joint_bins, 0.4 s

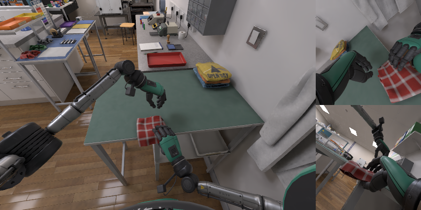R joints 2 42 -62 105 -103 -49 127, 387 -50 902, 82 31 -49, 45 18 87, 44, tips 15 20 124, 21 79 126, 4 80 125, -12 78 121, -27 80 109. L joints 56 14 -54 76 77 -75 -45, 488 -63 998, 0 -3 -100, 1 100 -3, 5, tips 15 -36 124, 21 -56 125, 4 -56 125, -13 -57 121, -28 -59 110. Torso joints 364. Base. Head -8 45. Camera 92 -11 1423, 68 -10 -73, -14 -99 0

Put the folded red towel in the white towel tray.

125 130 128 133 129 127 125 105 128 131 128 128 126 128 128 126 128 128 125 128 128 125 128 128 128 128 128 128 128 128 15 128 128 128 128 128 128 128 128 128 128 128 128 128 128 128 128 128 128 128 128 128
